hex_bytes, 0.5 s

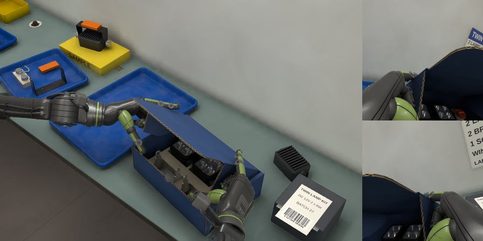R 78 784 665, -41 45 80, 79 -27 55, 79, tips 15 -12 123, 30 121 117, 6 43 74, -10 40 66, -21 39 59. L -50 789 813, 76 46 -46, -61 28 -74, 81, tips 10 12 123, 20 -125 114, 6 -43 73, -10 -40 66, -22 -39 60. Base. Camera 913, 0 68 73, 100 -1 0

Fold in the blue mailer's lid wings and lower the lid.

81F7D57C083185681F2C18008008008247DC81380080080080080080080080080083F7B073973F7FB83628E8008008008047ED806800800800800800800800800800800800800
